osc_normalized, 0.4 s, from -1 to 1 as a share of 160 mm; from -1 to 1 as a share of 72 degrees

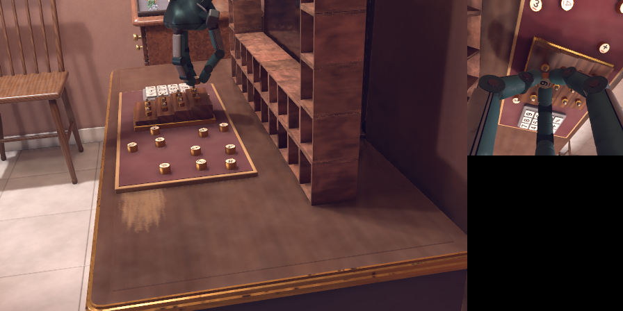R 373 -270 859, 0 -1 -100, -46 89 0, 12, tips 0 -14 152, 12 7 152, -13 7 152. Base. Camera -482 -825 1143, 80 45 -41, 47 -88 -5

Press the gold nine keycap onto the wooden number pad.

[-0.007, 0.005, 0.001, 0.000, 0.000, 0.000, 1.00, 0.000, 0.000, 0.000, 0.000, 0.000, 0.000, 0.000, 0.000, 0.000, 0.000, 0.000, 0.000]
